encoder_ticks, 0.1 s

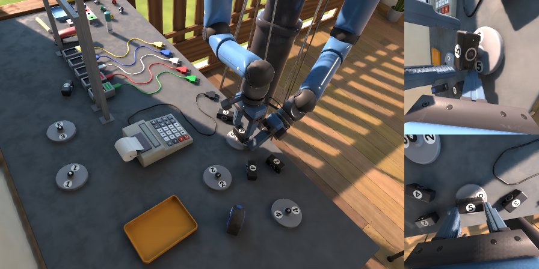R joints -43 4 105 0 -110 -105, 355 39 946, 0 0 -100, -53 -85 0, 54. L joints -10 -31 109 38 -33 42, 376 88 896, 67 -46 -59, -49 33 -81, 0. Torso joints 793. Base. Camera 1015 114 1678, -60 -19 -78, -41 91 9
1562,2098,3243,2047,801,852,54,1937,1698,3293,2478,1668,2531,0,793,0,0,2048

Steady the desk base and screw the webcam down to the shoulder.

1565,2102,3237,2048,801,519,54,1931,1707,3276,2457,1668,2546,0,792,0,0,2048
